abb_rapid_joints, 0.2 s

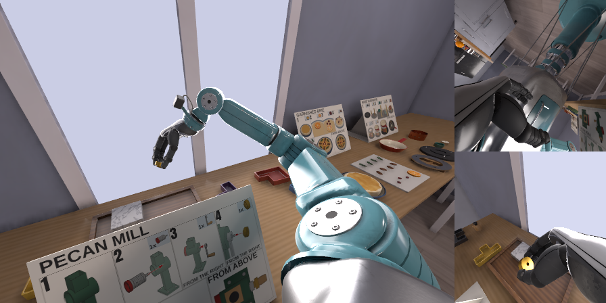R joints 59 70 -24 103 92 -77 52, 519 -330 284, -5 65 -76, 96 -18 -21, 23, tips 16 27 124, 21 66 125, 4 64 125. L joints 19 88 -46 120 152 -80 137, 232 221 148, 8 -100 0, 95 8 29, 70, tips 15 -4 124, 21 -90 126, 4 -89 125. Torso joints 252. Base. Head -58 29. Camera 139 -77 553, 47 -74 -49, -85 -53 0
T_ROB_R: MoveAbsJ [58.8,69.9,-23.6,102.9,92.0,-76.8,52.0], vmax, fine, tool0;
T_ROB_R: g_MoveTo 22.7;
T_ROB_R: Set_thumb [15.5,27.2,124.2];
T_ROB_R: Set_index [21.0,65.5,125.4];
T_ROB_R: Set_middle [3.8,64.2,124.6];
T_ROB_L: MoveAbsJ [19.3,88.3,-46.1,119.8,151.9,-80.0,137.2], vmax, fine, tool0;
T_ROB_L: g_MoveTo 70.3;
T_ROB_L: Set_thumb [15.0,-4.0,124.5];
T_ROB_L: Set_index [21.3,-89.6,125.8];
T_ROB_L: Set_middle [3.8,-89.1,125.2];
Set_torso [252.2];
Set_base [0.0,0.0,0.0];
Set_head [-57.8,29.2];

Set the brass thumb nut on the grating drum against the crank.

T_ROB_R: MoveAbsJ [62.5,65.8,-23.6,106.8,91.8,-77.5,58.8], vmax, fine, tool0;
T_ROB_R: g_MoveTo 7.5;
T_ROB_R: Set_thumb [16.9,37.1,122.0];
T_ROB_R: Set_index [20.7,57.8,123.3];
T_ROB_R: Set_middle [4.1,61.7,123.8];
T_ROB_L: MoveAbsJ [19.3,88.3,-46.1,119.9,151.9,-80.0,137.1], vmax, fine, tool0;
T_ROB_L: g_MoveTo 70.9;
T_ROB_L: Set_thumb [15.1,-3.8,124.4];
T_ROB_L: Set_index [21.2,-90.4,125.7];
T_ROB_L: Set_middle [3.9,-89.5,125.2];
